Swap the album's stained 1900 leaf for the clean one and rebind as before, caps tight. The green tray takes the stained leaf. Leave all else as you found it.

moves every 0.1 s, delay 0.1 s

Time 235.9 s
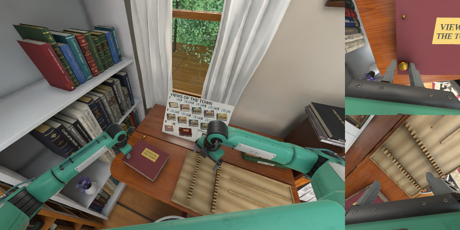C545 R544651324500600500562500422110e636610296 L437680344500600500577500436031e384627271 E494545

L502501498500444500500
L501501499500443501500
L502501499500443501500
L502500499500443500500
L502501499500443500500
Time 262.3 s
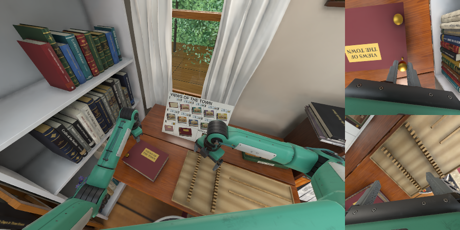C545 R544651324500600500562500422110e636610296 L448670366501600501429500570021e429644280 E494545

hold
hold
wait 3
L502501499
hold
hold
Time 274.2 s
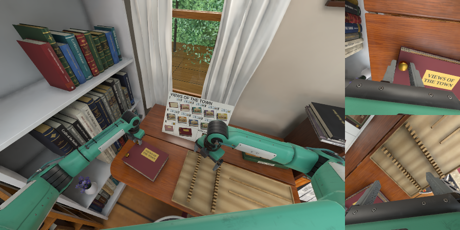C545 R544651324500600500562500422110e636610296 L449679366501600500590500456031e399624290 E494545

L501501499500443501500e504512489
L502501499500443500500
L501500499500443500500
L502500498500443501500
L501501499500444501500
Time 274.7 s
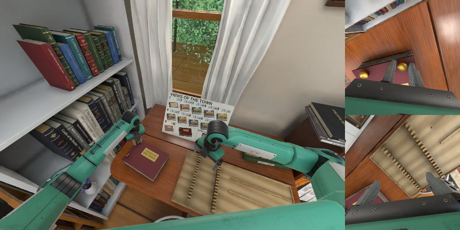C545 R544651324500600500562500422110e636610296 L449679366501600500576500565031e407632286 E494545

L502501499500444501500
L501501499500444501500e513513489
L501501499501443501500
L501501499501443501500
L502500499500443500500
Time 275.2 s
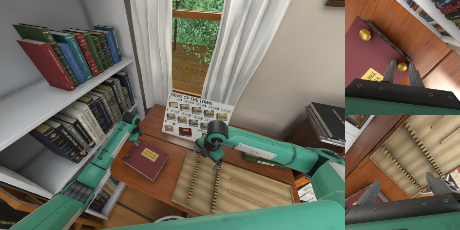C545 R544651324500600500562500422110e636610296 L448679366500600500493500600031e418640281 E494545

L502500499500443500500e520510491
L502501499500451501469
L501501499500490501500
L501500499500532500500
L501500499500554500500e462489504
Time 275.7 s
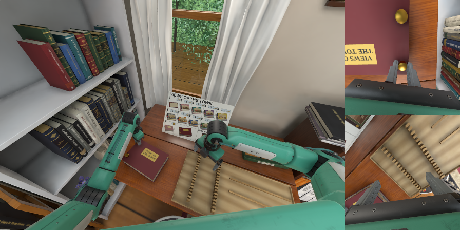C545 R544651324500600500562500422110e636610296 L448679366500600500430500572021e430645278 E494545

L501500499500558500500
L501500500500557500500
L501500500500558500500e465484506
L501500500500557500500
L501500500500557500500
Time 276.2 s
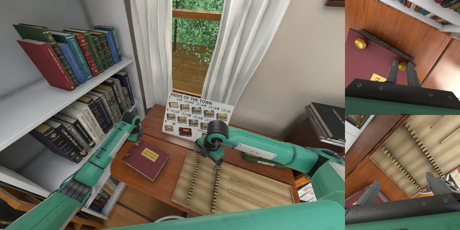C545 R544651324500600500562500422110e636610296 L449679366500600500527500596021e415639282 E494545

L501500500500557500500
L500500500500558500500
L500500500500557500500e472480505
L500500500500557500500
L500500500500557500500
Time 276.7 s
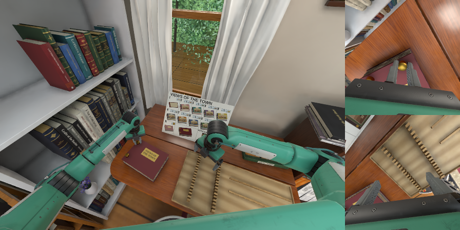C545 R544651324500600500562500422110e636610296 L449679366500600500593500535021e405631287 E494545

L500500500500556500500
L500500500500557500500
L500500500500557500500
L500500500500557500500
L500500500500557500500
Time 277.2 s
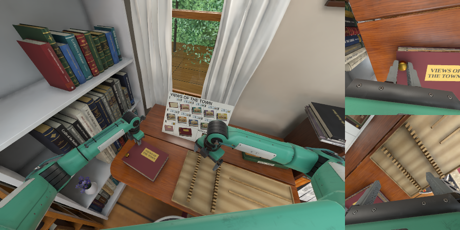C545 R544651324500600500562500422110e636610296 L449680366500600500570500429021e398622291 E494545

L500499500500556500500
L500499500500549500510
L500500500500511500500
L500500500500469500500e495503493
L501501499500448500500
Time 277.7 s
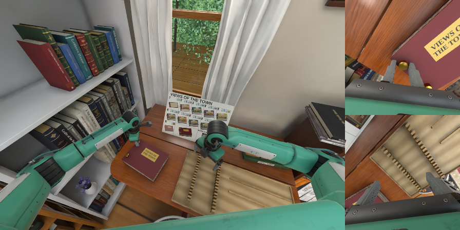C545 R544651324500600500562500422110e636610296 L449680366501600500518500402031e395617293 E494545

L501500500500443501500
L502500499500443501500
L502501499500443500500
L501501499500443500500
L501501499500443500500
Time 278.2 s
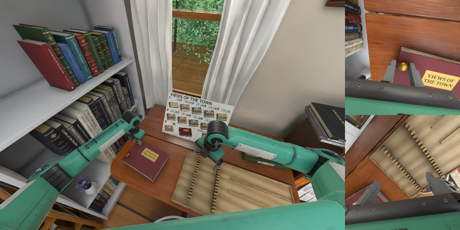C545 R544651324500600500562500422110e636610296 L449680366500600500594500466031e399624290 E494545

L501500499500444501500
L501501499500443501500e505513488
L501501499500443500500
L502501499500443500500
L502501499500444501500
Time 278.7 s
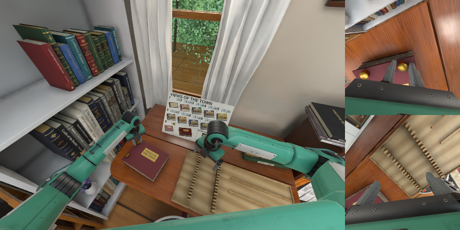C545 R544651324500600500562500422110e636610296 L449680366500600500583500556031e406632286 E494545

L502500499500444501500
L501500499501443501500e512514488
L501501499501443501500
L501501499500444501500
L502501499500444500500
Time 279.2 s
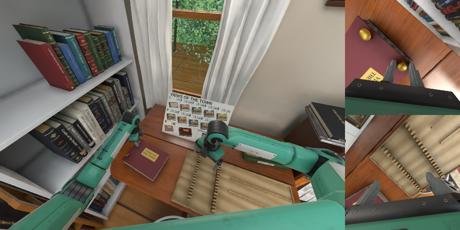C545 R544651324500600500562500422110e636610296 L449679366500600500482500598031e418640281 E494545

L502501498500444500500e519510491
L502500499500448501500
L502500499500467501500
L502501499500487501500
hold
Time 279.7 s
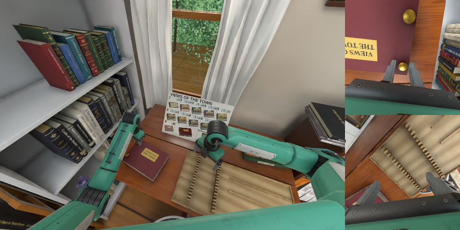C545 R544651324500600500562500422110e636610296 L449679366501600500416500554031e431645278 E494545

hold
L501500500500524500469
L501500500500547500500e465491504
L500500500500555500500
L500500500500556499500
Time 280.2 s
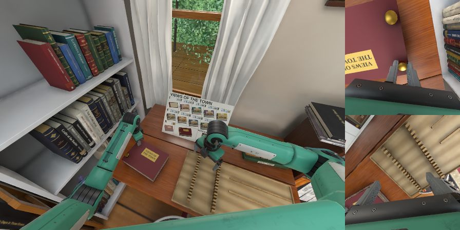C545 R544651324500600500562500422110e636610296 L449679366500600500447500585021e426644279 E494545

L500500500500557499500
L500500500500557500500e464483505
L500500500500558500500
L500500500500558500500
L500500500500557500500
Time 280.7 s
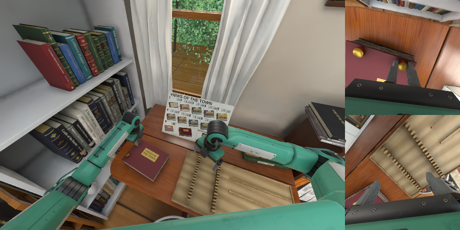C545 R544651324500600500562500422110e636610296 L449680366501600500546500589021e412637283 E494545

L500500500500557500500
L499500500500557500500
L499500501500557500500
L499500501500557500500e475480505
L500499501501558500500
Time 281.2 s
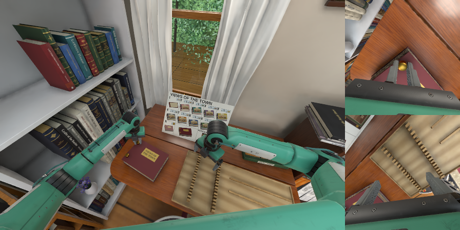C545 R544651324500600500562500422110e636610296 L449680366500600500600500505021e403629288 E494545

L500499501501558500500
L500499501500557500500
L500499501500557500500
L500499501500557500500
L500499501500557500500
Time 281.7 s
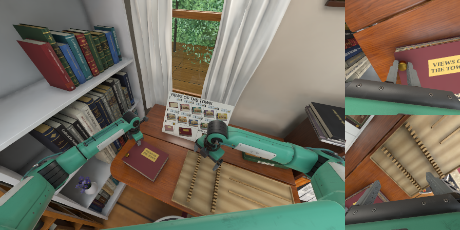C545 R544651324500600500562500422110e636610296 L449680366500600500554500416021e397620292 E494545

L500499501500549500510
L500499501501511500500
L500500499500469500500
L501501498500447500500e498510489
L502501499500443500500
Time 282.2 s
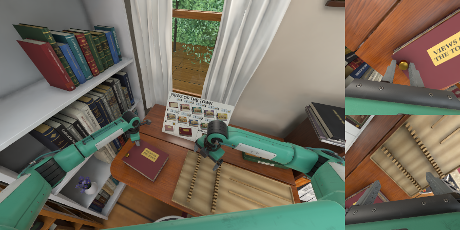C545 R544651324500600500562500422110e636610296 L449680366500600500538500408031e395618293 E494545

L502500499500444500500
L501501499500443500500
L501501499500443501500
L502501499500444501500
L502501499500444500500
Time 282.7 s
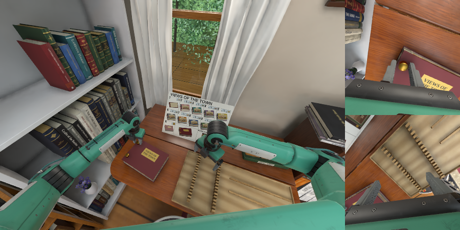C545 R544651324500600500562500422110e636610296 L449680366500600500599500486031e400625289 E494545

L501500499500443500500e504513488
L501500499500443501500
L501500499500443501500
L502501499500444500500
L502501499501443500500
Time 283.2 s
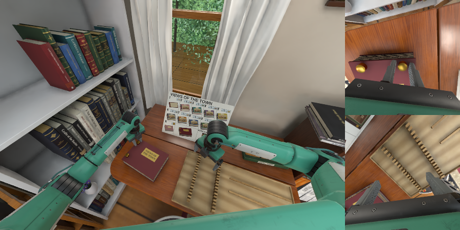C545 R544651324500600500562500422110e636610296 L449679366500600500570500572031e408633285 E494545

L501501499500443501500
L501501499500443501500e514512490
L502501499500444501500
L502501499500444501500
L502500498500444501500
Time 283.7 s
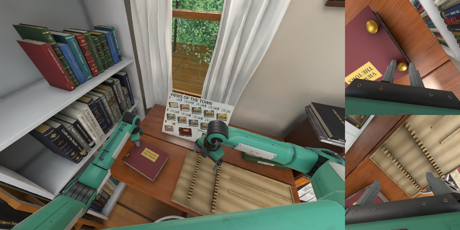C545 R544651324500600500562500422110e636610296 L449680366500600500462500593031e420641281 E494545

L501500499501452501469e515509492
L501501499501490500500
L501501500500531500500
L501501500500553500500e464487505
L501501500500557500500
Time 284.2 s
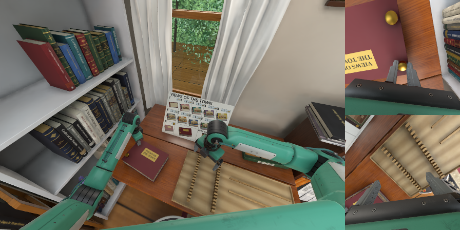C545 R544651324500600500562500422110e636610296 L449679366500600500446500584021e426644279 E494545

L501501500500557500500
L501500500500558500500
L501500500500557500500
L500500500500557500500e468482506
L500500500500557500500
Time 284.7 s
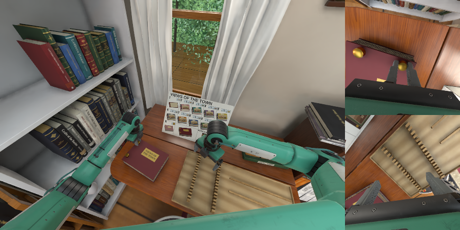C545 R544651324500600500562500422110e636610296 L449680366500600500546500589021e412637283 E494545

L500500500500557500500
L500500500500557500500
L500500500500556500500
L500500500500556500500
L500500500500557500500
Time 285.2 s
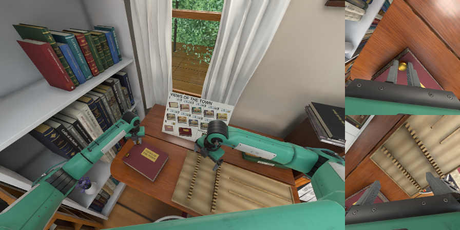C545 R544651324500600500562500422110e636610296 L449680366500600500599500515021e403628288 E494545

L500500500500557500500e478481504
L500500500500556500500
L499500500500557500500
L499500500500557500500
L499500500500557500500
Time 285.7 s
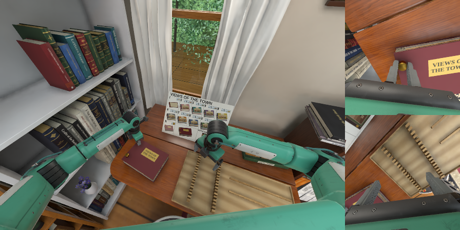C545 R544651324500600500562500422110e636610296 L449680366500600500554500416021e396620292 E494545

L499500500500553500500
L499500500500533500500
L499500501500512501500
hold
hold
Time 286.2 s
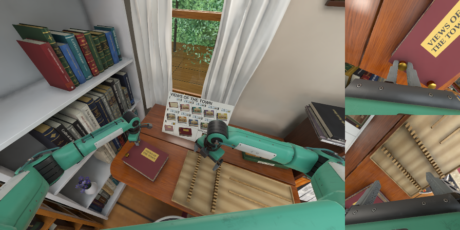C545 R544651324500600500562500422110e636610296 L449680366500600500495500400021e394615295 E494545

L501500499500500500500
hold
hold
hold
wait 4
L501500499500496500510
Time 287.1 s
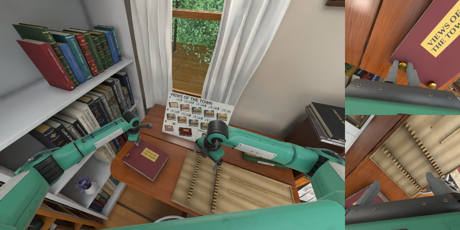C545 R544651324500600500562500422110e636610296 L449680365501600500495500400021e394615295 E494545

L500500500500476501500
L500500500500455501500
L500500500500445500500
L501501500500444500500
L502500499500444501500
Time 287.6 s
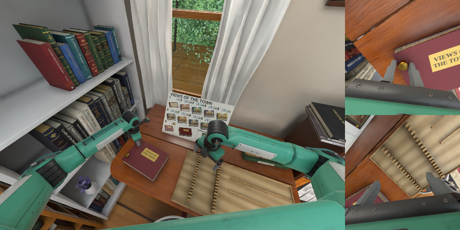C545 R544651324500600500562500422110e636610296 L449679366501600500556500417031e396619292 E494545

L502501499500443501500
L501501499501443500500
L501501499501443500500e502513488
L501500499500443500500
L501500499500443500500
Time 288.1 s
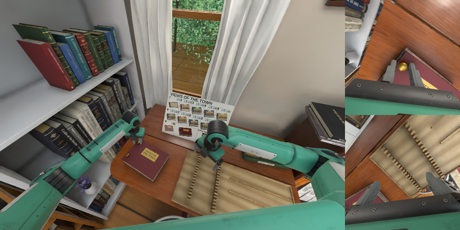C545 R544651324500600500562500422110e636610296 L449679366500600501600500507031e401627288 E494545

L502501499500443501500
L502501499500443501500
L502501499500444500500
L501501499500444500500e511513488
L501501499500444501500
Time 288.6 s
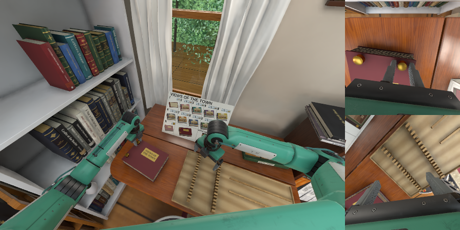C545 R544651324500600500562500422110e636610296 L449679366501600500543500590031e411636284 E494545

L501501499500444501500
L502500498500443501500
L502500499500444501500e517512490
L502501499501444501500
L501501499501451501469
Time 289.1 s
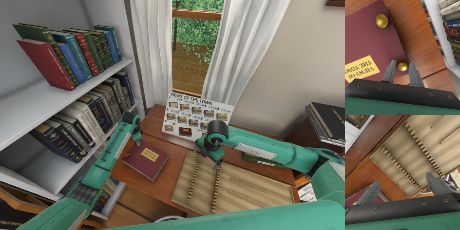C545 R544651324500600500562500422110e636610296 L449679366500600500453500588031e423643280 E494545

L501501499500489500500
L501500500500531500500e473492503
L501500500500553500500
L501500500500558500500
L501500500500558500500
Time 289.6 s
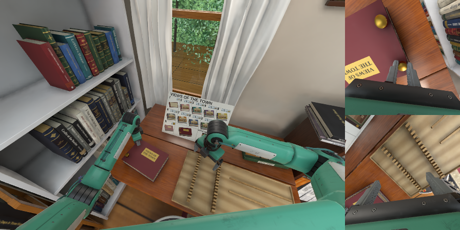C545 R544651324500600500562500422110e636610296 L449679366500600500464500593021e423643280 E494545

L501500500500559500500e464483506
L500500500500558500500
L500500500500558500500
L500500500500557500500
L500500500500557500500
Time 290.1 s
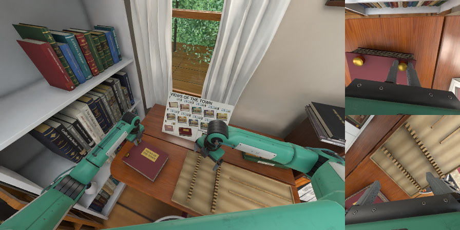C545 R544651324500600500562500422110e636610296 L449680366500600500563499577021e410635284 E494545

L500500500500557500500
L500500500500558500500e474480506
L500499500500557500500
L500499500500558500500
L499499500500558500500
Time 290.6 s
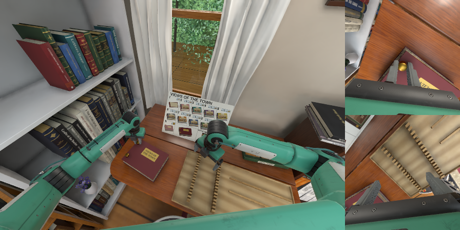C545 R544651324500600500562500422110e636610296 L449680366500600500599500484021e401626289 E494545

L499499500500557500500
L499499500500557500500
L500499500500557500500
L500499500500558500500
L499499500500550500510
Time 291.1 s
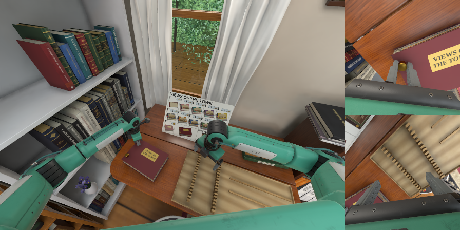C545 R544650324500600500562500422110e636610296 L449680366500600500536500407021e396619293 E494545

L499499500500511500500e489492497
L500500500500469500500
L501501499500448501500
L502501499500444501500
L502500499500443500500
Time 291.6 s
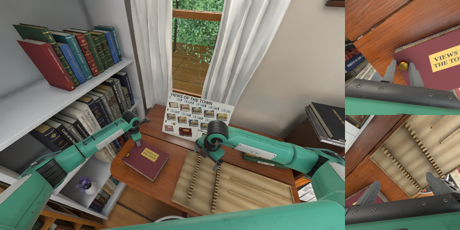C545 R544651324500600500562500422110e636610296 L449680366500600500557500418031e396619293 E494545

L501501499500444500500
L501501499500444501500
L502501499500443501500
L502501499500443500500e503513488
L501500499501443500500
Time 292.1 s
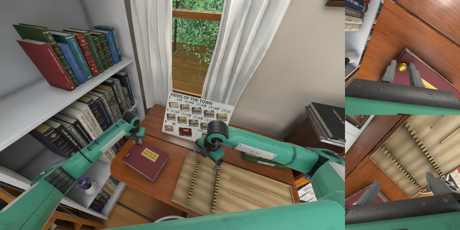C545 R544651324500600500562500422110e636610296 L449680366500600500600500507031e402627289 E494545

L501500499501443501500
L501501498500443501500
L502501499500444500500
L502501499500443500500
L501501499500444501500e512513489
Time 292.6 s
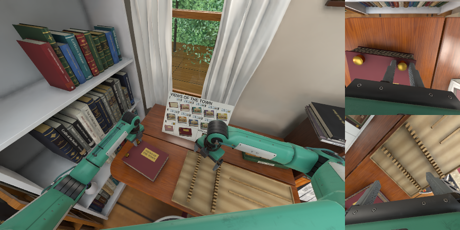C545 R544651324500600500562500422110e636610296 L449680366500600500544500590031e410635284 E494545

L501501499500444501500
L501500499500444501500
L502501499500444500500
L502500499501443501500e519511490
L502501499500447501500
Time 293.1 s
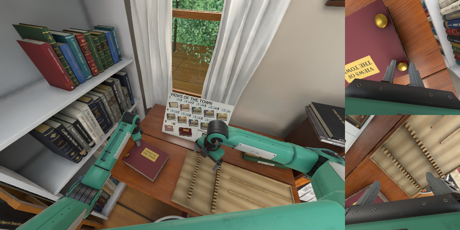C545 R544651324500600500562500422110e636610296 L449680366501600500444501583031e423643280 E494545

L501501499500466501500
L501501499
hold
hold
L501500500500523500469
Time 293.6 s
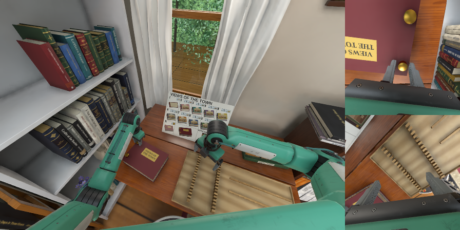C545 R544651324500600500562500422110e636610296 L449680366500600500416500554031e430645278 E494545

L501500500500546500500e465490504
L500500500500556500500
L500500500500557500500
L500500500500557500500
L500500500500557500500e466483506
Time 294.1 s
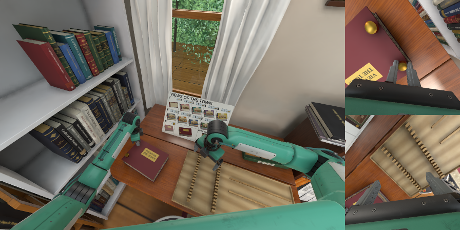C545 R544651324500600500562500422110e636610296 L449680366500600501485499599021e419641281 E494545

L500500500500557500500
L500500500500557500500
L500500500499558500500
L500500500500557500500
L500500500500558500500
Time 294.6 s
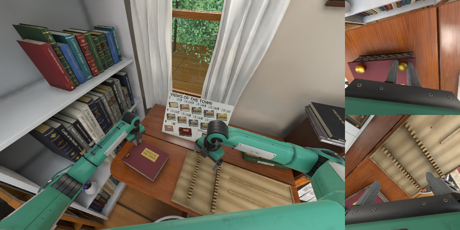C545 R544651324500600500562500422110e636610296 L449680366500600500578500563021e408633285 E494545

R502500499 L501500499500481500500
hold
R502501499
hold
hold
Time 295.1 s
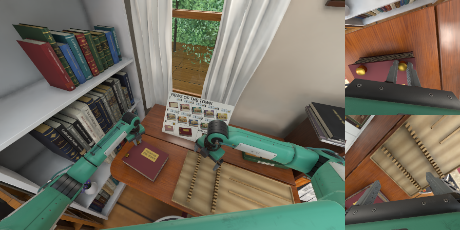C545 R544651324500600500562500422110e636610296 L449680366501600501574499568021e407633285 E494545

L502500499500519500500
L502500499500539500500
L501500499500547500500
L501500499500547500500e478483504
L501500500500546500500
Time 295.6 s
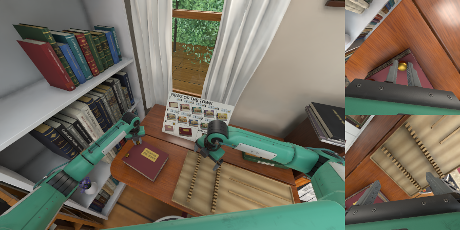C545 R544651324500600500562500422110e636610296 L449680366501600501598499522022e404630287 E494545

L501500500500542500500
L501500499500525501500
L501499499500510501500
hold
L501499499500501500500
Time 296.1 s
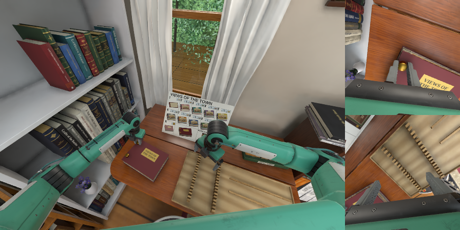C545 R544651324500600500562500422110e636610296 L449680366500600500597500474021e400625289 E494545

hold
L501499499500501500524
hold
L501496499500500500526
L501484499
L501470499500500500512
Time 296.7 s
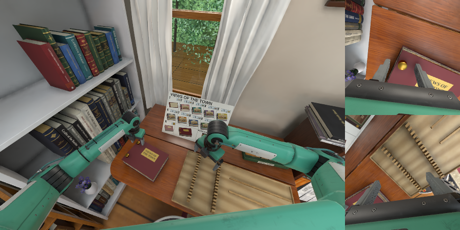C545 R544651324500600500562500422110e636610296 L449679366500600500596500473059e400625289 E494545

L504465495
L506467488500500500504
L509472478
L512476470499500500505
L515479464e480498486
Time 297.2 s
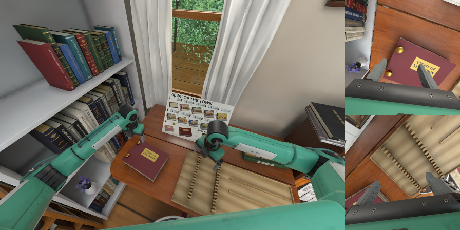C545 R544651324500600500562500422110e636610296 L451662359501600501596500473080e396622290 E494545

L515480465e475489489
L509489477e477488492
L504497491
hold
L502501500500500500500
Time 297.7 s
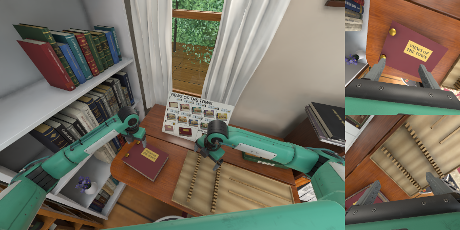C545 R544651324500600500562500422110e636610296 L455655347500600500596500473080e391619288 E494545

hold
hold
hold
hold
hold
